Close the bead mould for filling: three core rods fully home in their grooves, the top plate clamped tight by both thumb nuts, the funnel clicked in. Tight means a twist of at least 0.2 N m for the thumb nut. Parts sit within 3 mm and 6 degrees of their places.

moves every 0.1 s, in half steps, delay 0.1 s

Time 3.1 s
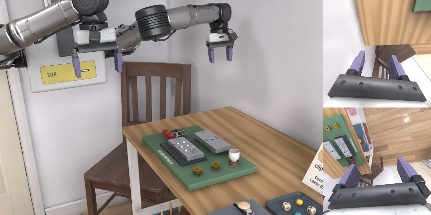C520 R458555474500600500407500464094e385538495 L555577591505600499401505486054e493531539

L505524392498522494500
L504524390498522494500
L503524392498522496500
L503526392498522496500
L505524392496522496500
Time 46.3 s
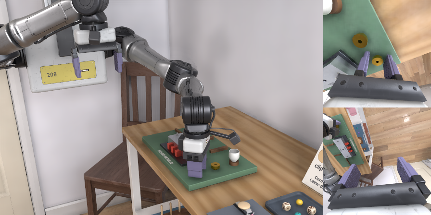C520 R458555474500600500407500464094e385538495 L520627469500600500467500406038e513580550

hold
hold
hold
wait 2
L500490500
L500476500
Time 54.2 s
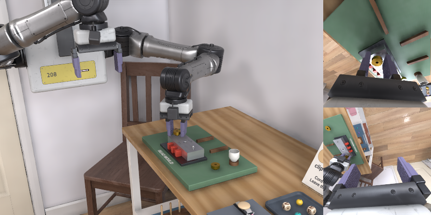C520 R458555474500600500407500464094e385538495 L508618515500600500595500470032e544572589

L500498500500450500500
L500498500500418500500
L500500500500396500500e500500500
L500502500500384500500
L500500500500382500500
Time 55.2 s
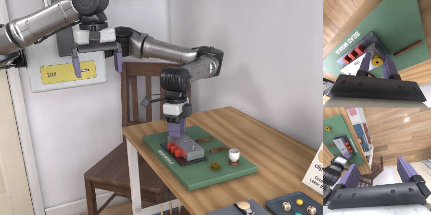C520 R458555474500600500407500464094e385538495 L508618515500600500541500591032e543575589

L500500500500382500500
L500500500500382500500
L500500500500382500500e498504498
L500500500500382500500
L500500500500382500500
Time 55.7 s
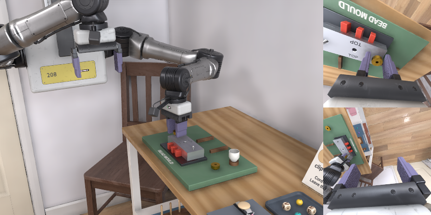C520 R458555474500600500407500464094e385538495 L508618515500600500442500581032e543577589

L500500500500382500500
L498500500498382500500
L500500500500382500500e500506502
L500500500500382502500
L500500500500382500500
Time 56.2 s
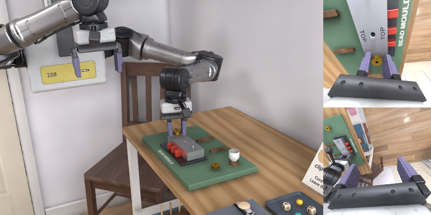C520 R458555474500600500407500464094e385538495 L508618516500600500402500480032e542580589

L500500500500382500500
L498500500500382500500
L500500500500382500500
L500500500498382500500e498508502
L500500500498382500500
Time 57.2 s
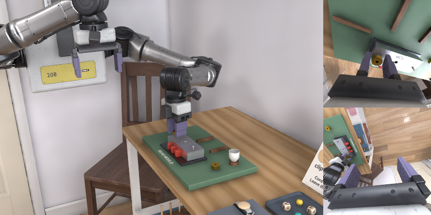C520 R458555474500600500407500464094e385538495 L508618515500600500560500420032e540586589

L500498500500534500500
L500500500500578500500
L500500500500604500500
L500500500500616500500
L500500500500618500500
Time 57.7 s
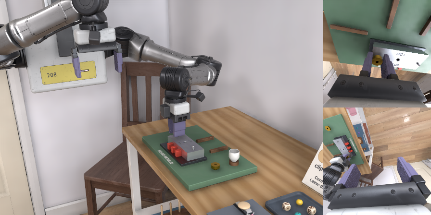C520 R458555474500600500407500464094e385538495 L508618515500600500530500405024e541584589

L500500500500618500500
L500500500500618500500e506482502
L500500500500620500500
L500500500500620498500
L500500500500618498500
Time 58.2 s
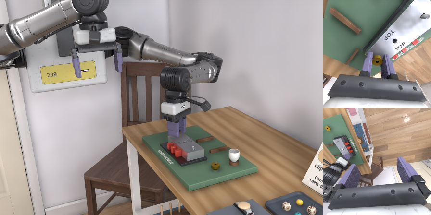C520 R458555474500600500407500464094e385538495 L508618516500600500433500426024e542581589

L500500500500618500500
L500500500502618500500
L500500500500620498500
L500500500500620498500e504484500
L500500500500618498500
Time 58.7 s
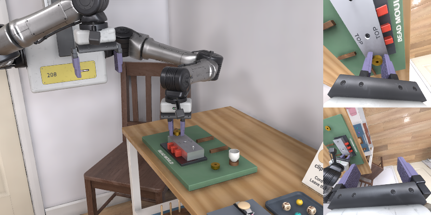C520 R458555474500600500407500464094e385538495 L508618516500600500402500522024e542579589

L500500500500618500500
L498500500500618500500
L498500500500618498500
L498500500500618500500
L498500500500620500500e502486498
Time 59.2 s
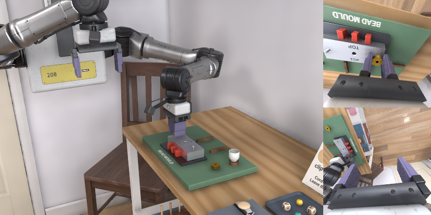C520 R458555474500600500407500464094e385538495 L508618516500600500460500591024e543576589

L498500500500620500500
L498500500500618500500
L498500500500618500500
L498500500500618500500
L498500502500620500500
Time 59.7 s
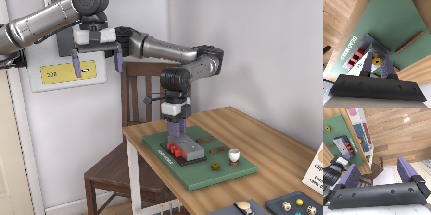C520 R458555474500600500407500464094e385538495 L508618515500600500567500574024e543574589

L498500502500620500500
L500500502500614500510e502488500
L500500502500596500508
L500500502500570500500
L500500500500538500500
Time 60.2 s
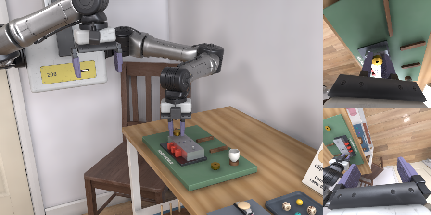C520 R458554474500600500407500464094e384538495 L508618515500600500599500484025e544572589

L500500500500514500500
hold
L500500500
hold
hold
L500500500500476500500
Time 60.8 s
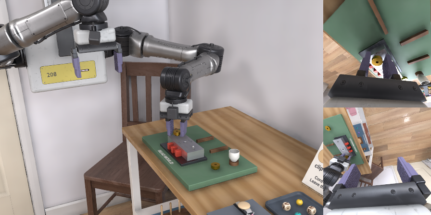C520 R458555474500600500407500464094e385538495 L508618516500600500595500468032e544572589

L500500500500450500500
L500500500500418500500
L500500500500396500500
L500500500500384500500e500502500
L500500500500382500500
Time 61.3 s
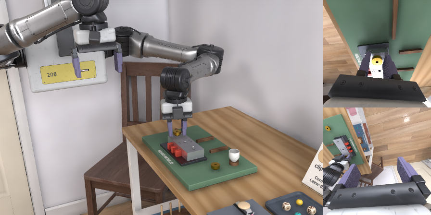C520 R458555474500600500407500464094e385538495 L508618516500600500598500519032e544573589

L500498500500382500500
L500500500500382500500
L500500500500382500500
L500502500500382500500
L500500500500380500500e498504498
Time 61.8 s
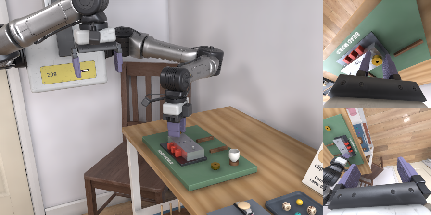C520 R458555474500600500407500464094e385538495 L508618516500600500533500594032e543575589

L500500500500380500500
L500500500500382500500
L500500500500382500500
L500500500500382500500
L500500500500382502500e498504498
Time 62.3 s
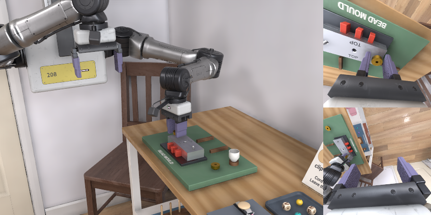C520 R458555474500600500407500464094e385538495 L508618516500600500435500576032e543577589

L500500500500382502500
L500500500500380500500
L500500500500380500500
L498500500500382500500
L500500500500382500500
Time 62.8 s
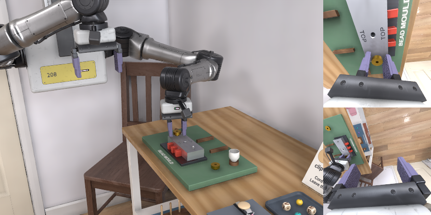C520 R458555474500600500407500464094e385538495 L508618516500600500402500481032e542580589

L500500500500382500500e498506500
L500500500500382500500
L500500500500382500500
L500502500500382500500
L500500500498382500500
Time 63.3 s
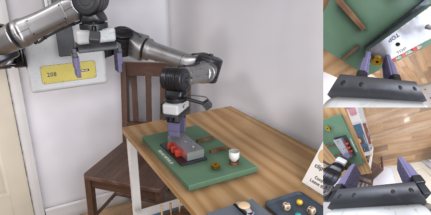C520 R458555474500600500407500464094e385538495 L508618516500600500457500410032e541582589

L500500500498382500500e498510502
L500500500500384500481
L500500500500404500500
L500500500500434500500
L500500500500486500500
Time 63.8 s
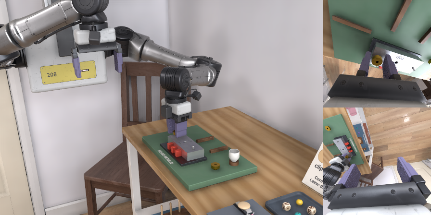C520 R458555474500600500407500464094e385538495 L508618515500600500561500420032e540585589

L500500500500534500500
L500500500500578500500
L500500500500604500500e506482500
L500500500500616500500
L500500500500618500500
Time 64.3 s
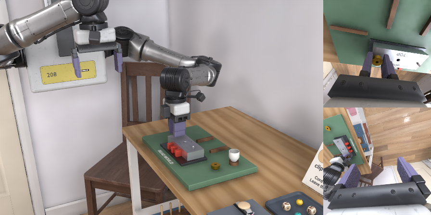C520 R458555474500600500407500464094e385538495 L508618515500600500530500404025e541584589

L500500500500618500500
L500500500500618500500
L500500500500618500500
L500500500500618498500
L500500500500618498500e504484498
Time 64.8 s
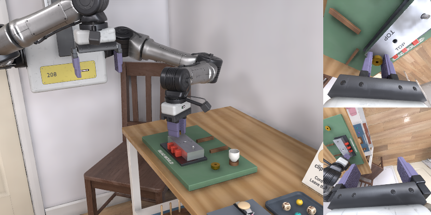C520 R458555474500600500407500464094e385538495 L508618515500600500432500426025e542582589

L500500500500620498500
L500500500500620500500
L500500500502618498500
L500500500500618498500
L500500500500618500500
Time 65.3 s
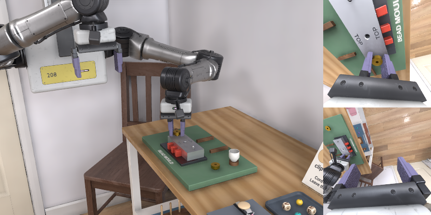C520 R458555474500600500407500464094e385538495 L508618516500600500402500522025e543579589

L500500500500618500500e504484500
L500500500500618500500
L500500500500618500500
L500500500500620498500
L500500500500620498500
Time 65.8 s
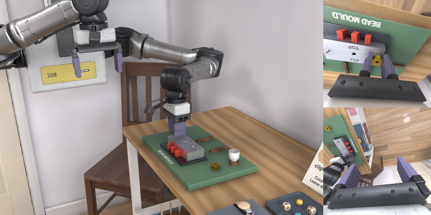C520 R458555474500600500407500464094e385538495 L508618515500600500470500595025e543576589

L500500500500620500500
L500500500500618500500
L500500500500618500500e502488500
L500500500500618500500
L500500500500618500500
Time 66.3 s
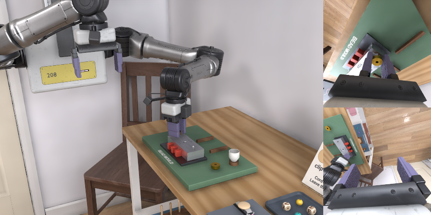C520 R458555474500600500407500464094e385538495 L508618515500600500568500574025e543574589

L500500500500618500500
L500500500500616500510
L500500500500596498507
L500500500500570498500e502490500
L500500500500538500500
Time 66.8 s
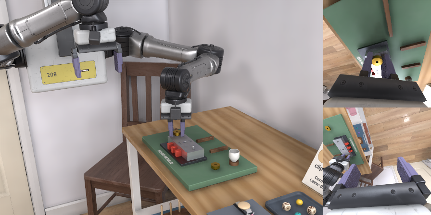C520 R458555474500600500407500464094e385538495 L508618515500600500599500484026e544573589

L500498500500514500500
hold
hold
hold
hold
L500500500500476500500
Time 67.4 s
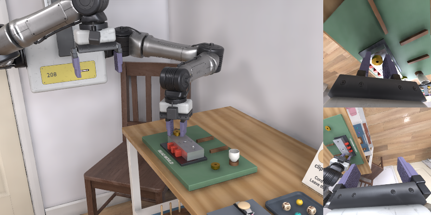C520 R458555474500600500407500464094e385538495 L508618515500600500595500468032e544572589

L500502500500450500500
L500502500500418500500
L500500500500396500500
L500500500500386502500
L500500500500382502500e500500500
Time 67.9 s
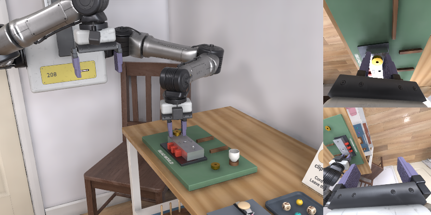C520 R458555474500600500407500464094e385538495 L508618515500600500598500519032e544573589

L500500500500382500500
L500498500500382498500
L500500500500382500500
L500500500500382500500
L500500500500380500500
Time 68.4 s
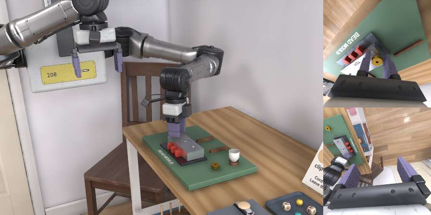C520 R458555474500600500407500464094e385538495 L508618515500600500534500594032e543575589

L500502500500382500500
L500500500500382500500
L500500500500382500500e500504502
L500500500500382500500
L500500500500382500500
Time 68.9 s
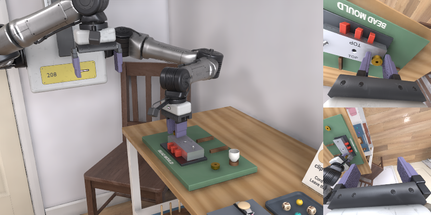C520 R458555474500600500407500464094e385538495 L508618515500600500435500576032e543577589

L500500500500382500500
L500500500498382500500
L500500500500382500500e500506502
L500500500500380500500
L500500500500380500500
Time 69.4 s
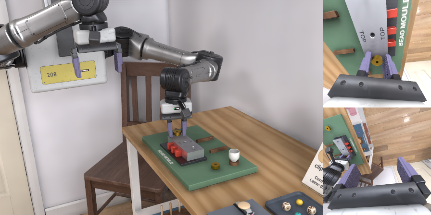C520 R458555474500600500407500464094e385538495 L508618516500600500402500482032e542579589

L500500500498382502500
L500500500500382502500
L500500500500382500500e498506500
L500500500500382500500
L500500500500382500500
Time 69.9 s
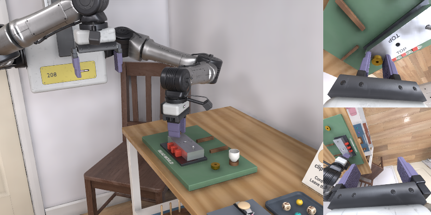C520 R458555474500600500407500464094e385538495 L508618515500600500466500406032e541582589

L500502500500382500500
L500500500500384500482
L500500500500404500500
L500500500500434500500
L500500500500486500500
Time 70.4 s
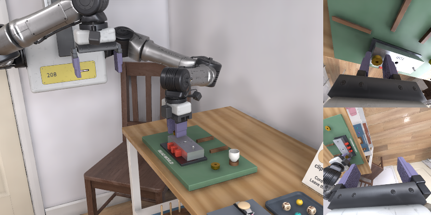C520 R458555474500600500407500464094e385538495 L508618515500600500554500416032e540586589

L500500500500534500500e504490502
L500500500500578500500
L500500500500604500500
L500500500500616500500
L500500500500618500500
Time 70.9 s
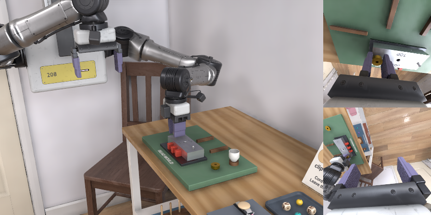C520 R458555474500600500407500464094e385538495 L508618515500600500529500404024e541584589

L500500500500620500500
L500500500500618500500e506482500
L500500500500618500500
L500500500500618500500
L500500500500620500500
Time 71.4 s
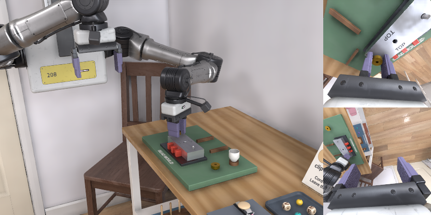C520 R458555474500600500407500464094e385538495 L508618515500600500432500427024e542581589

L500500500500620500500
L500500500500618500500
L500500500500618500500e504486500
L500500500500618500500
L500500500500618500500
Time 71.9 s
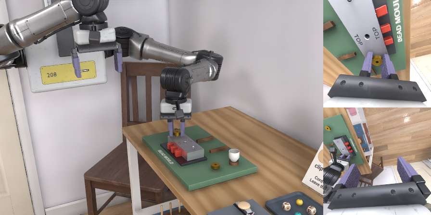C520 R458555474500600500407500464094e385538495 L508618515500600500401500512024e543578589

L500500500500618500500
L500500500500618500500
L500500500500618500500e502484498
L500500500500620500500
L500500500500620500500
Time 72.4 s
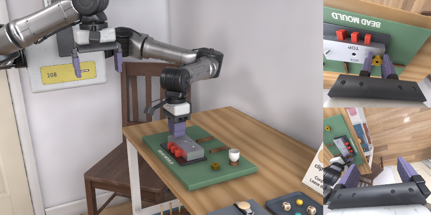C520 R458555474500600500407500464094e385538495 L508618515500600500470500596024e543576589

L500500500500618500500
L500500500500618500500
L500500500500618500500
L500500500500620500500
L500500500500618500500
